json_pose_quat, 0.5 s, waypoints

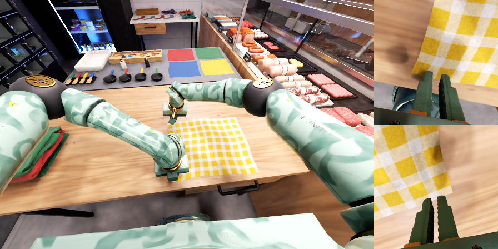R 583 37 846, 18 17 -97, -5 99 16, 8. L 301 34 841, -2 0 -100, 7 -100 0, 11. Base. Head -4 52. Camera 147 -5 1352, 62 -4 -78, -7 -100 0
{"right": {"position": [0.583, 0.037, 0.846], "rotation": [0.095, -0.019, 0.992, 0.084], "gripper": 0.008}, "left": {"position": [0.301, 0.034, 0.841], "rotation": [0.000, -0.999, -0.034, 0.009], "gripper": 0.011}, "base": [0.000, 0.000, 0.000], "head": [-0.071, 0.901]}

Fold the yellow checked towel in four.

{"right": {"position": [0.587, -0.036, 0.860], "rotation": [0.064, -0.021, 0.997, 0.043], "gripper": 0.043}, "left": {"position": [0.309, -0.040, 0.856], "rotation": [0.001, -0.999, -0.034, 0.009], "gripper": 0.044}}
